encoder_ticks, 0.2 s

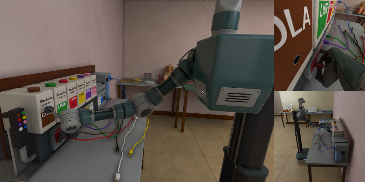R joints 46 -1 -46 54 -16 -91 135, 689 -73 877, 51 0 -86, 1 -100 0, 3, tips 16 34 105, 18 58 108, 6 45 63, -10 43 55, -22 42 51. Torso joints 781. Base. Camera 265 538 1290, 10 -97 -23, -99 -11 3
2567,2042,1527,2664,1864,1012,3584,3,16,34,105,18,58,108,6,45,63,-10,43,55,-22,42,51,781,0,0,2048

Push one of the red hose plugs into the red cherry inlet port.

2573,2039,1527,2657,1863,1021,3582,0,20,54,94,23,37,94,6,45,63,-10,43,55,-22,42,51,781,0,0,2048
